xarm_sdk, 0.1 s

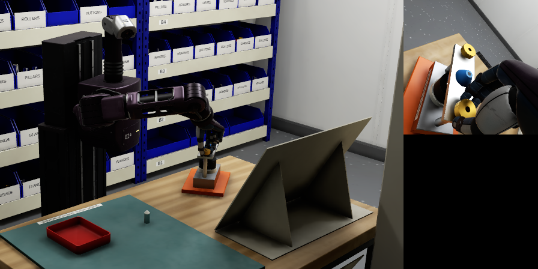R 488 -228 124, 0 0 -100, 12 99 0, 18, tips 14 22 104, 20 53 105, 4 53 105, -8 35 48, -18 35 43. Base. Camera 1176 -1876 759, -37 87 -31, 91 40 4
arm.set_servo_cartesian([488.3, -228.3, 124.5, 179.8, 0.0, 172.8])
arm.set_gripper_position(193)
arm.move_thumb(14.1, 22.2, 104.5)
arm.move_index(19.8, 53.5, 105.1)
arm.move_middle(4.4, 52.8, 105.4)
arm.move_ring(-8.5, 34.8, 48.1)
arm.move_little(-18.3, 34.8, 43.2)
base.move(0.0, 0.0, 0.0)

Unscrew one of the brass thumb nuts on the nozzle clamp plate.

arm.set_servo_cartesian([488.0, -228.2, 124.8, 180.0, 0.1, 172.7])
arm.set_gripper_position(34)
arm.move_thumb(11.1, 35.2, 100.5)
arm.move_index(18.8, 47.5, 103.1)
arm.move_middle(5.4, 46.8, 102.4)
arm.move_ring(-8.4, 35.8, 47.1)
arm.move_little(-18.0, 34.8, 43.0)
base.move(0.0, -0.1, 0.0)
